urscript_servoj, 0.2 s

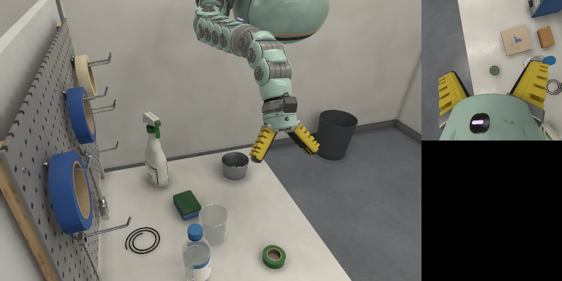R joints -60 30 -19 1 -7 -20 11, 276 616 343, 3 59 -81, 100 -5 1, 87. Torso joints 755. Camera 575 1078 736, -23 -80 -55, -96 28 0
servoj([-1.0460, 0.5263, -0.3251, 0.0251, -0.1186, -0.3526, 0.1981])
rq_move(1)
set_torso([0.755])

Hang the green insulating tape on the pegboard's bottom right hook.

servoj([-1.0467, 0.5300, -0.3247, 0.0303, -0.1111, -0.3627, 0.1955])
set_torso([0.730])
